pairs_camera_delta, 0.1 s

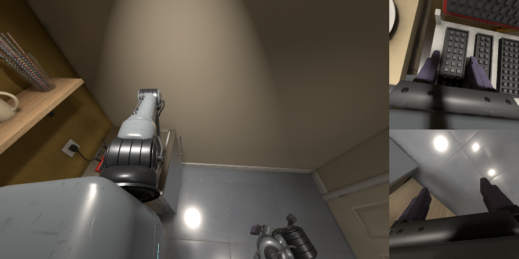R 294 457 539, -1 62 79, 84 44 -33, 94. L -394 284 803, -68 45 59, 6 -76 65, 53. Base. Head 83 50. Camera 879, 0 -65 -76

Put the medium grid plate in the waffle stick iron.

R: position x=+0 y=+0 z=+0 | L: position x=+0 y=-2 z=-2 rotation rx=+0.0 ry=+0.1 rz=+0.0 grip=+7 | base forward=+0 left=+0 turn_left=+0.0
